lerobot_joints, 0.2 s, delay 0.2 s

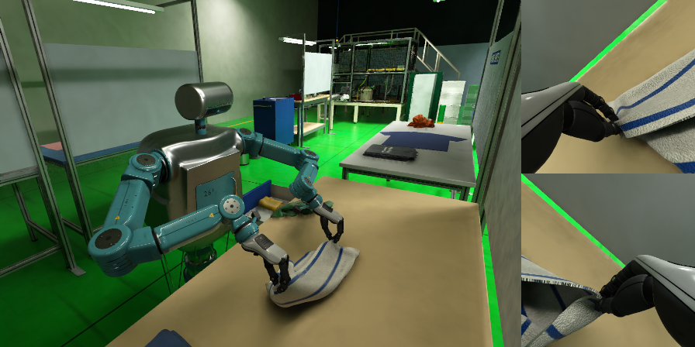R joints 72 49 -65 118 30 -80 67, 572 -213 933, 21 -1 -98, 97 -7 21, 0, tips 16 38 126, 22 52 126, 7 53 127. L joints 76 38 -82 111 27 -88 88, 552 170 854, 9 3 -100, -96 -27 -10, 0, tips 17 -43 124, 23 -58 125, 4 -48 126. Torso joints 251. Base. Camera 886 -685 1435, -57 75 -34, 80 60 -3
{"right_j1.pos": 71.8, "right_j2.pos": 49.2, "right_j3.pos": -65.0, "right_j4.pos": 117.8, "right_j5.pos": 30.1, "right_j6.pos": -80.3, "right_j7.pos": 66.7, "right_grip.pos": 0, "right_thumb_x.pos": 16.5, "right_thumb_y.pos": 38.1, "right_thumb_z.pos": 125.7, "right_index_x.pos": 22.0, "right_index_y.pos": 51.6, "right_index_z.pos": 126.1, "right_middle_x.pos": 6.5, "right_middle_y.pos": 53.4, "right_middle_z.pos": 126.7, "left_j1.pos": 75.6, "left_j2.pos": 38.5, "left_j3.pos": -81.9, "left_j4.pos": 111.2, "left_j5.pos": 27.1, "left_j6.pos": -88.2, "left_j7.pos": 87.9, "left_grip.pos": 0, "left_thumb_x.pos": 17.2, "left_thumb_y.pos": -43.1, "left_thumb_z.pos": 124.5, "left_index_x.pos": 23.1, "left_index_y.pos": -57.5, "left_index_z.pos": 125.1, "left_middle_x.pos": 3.6, "left_middle_y.pos": -48.3, "left_middle_z.pos": 125.6, "t1.pos": 250.9, "forward.pos": 0.0, "left.pos": 0.0, "turn_left.pos": 0.0}

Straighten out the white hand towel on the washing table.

{"right_j1.pos": 71.7, "right_j2.pos": 49.1, "right_j3.pos": -65.1, "right_j4.pos": 117.7, "right_j5.pos": 30.0, "right_j6.pos": -80.2, "right_j7.pos": 66.7, "right_grip.pos": 0, "right_thumb_x.pos": 20.3, "right_thumb_y.pos": 80.8, "right_thumb_z.pos": 101.9, "right_index_x.pos": 17.3, "right_index_y.pos": 23.6, "right_index_z.pos": 111.3, "right_middle_x.pos": 4.8, "right_middle_y.pos": 37.3, "right_middle_z.pos": 117.6, "left_j1.pos": 80.8, "left_j2.pos": 42.3, "left_j3.pos": -80.8, "left_j4.pos": 114.0, "left_j5.pos": 28.5, "left_j6.pos": -83.3, "left_j7.pos": 80.8, "left_grip.pos": 0, "left_thumb_x.pos": 20.4, "left_thumb_y.pos": -80.2, "left_thumb_z.pos": 102.2, "left_index_x.pos": 19.0, "left_index_y.pos": -33.9, "left_index_z.pos": 113.2, "left_middle_x.pos": 5.5, "left_middle_y.pos": -34.0, "left_middle_z.pos": 116.8, "t1.pos": 251.6, "forward.pos": -0.1, "left.pos": 0.0, "turn_left.pos": 0.0}
